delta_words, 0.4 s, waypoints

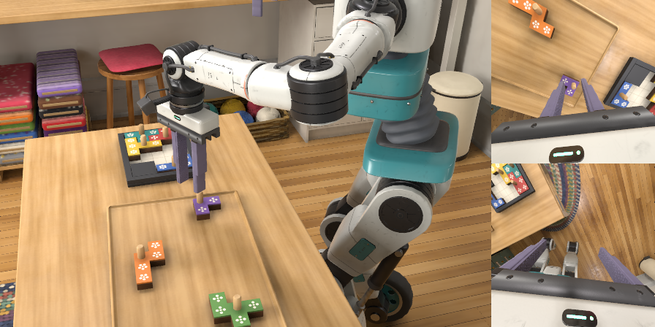R 50 477 1538, 0 100 0, 32 0 95, 128. L -111 682 1034, 0 100 0, -72 0 70, 40. Base. Camera 767, 0 53 85, 100 0 0

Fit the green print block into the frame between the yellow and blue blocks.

R right 0 tipaway 0 L right 46 up 1 near 137 tipaway 0 B500500500
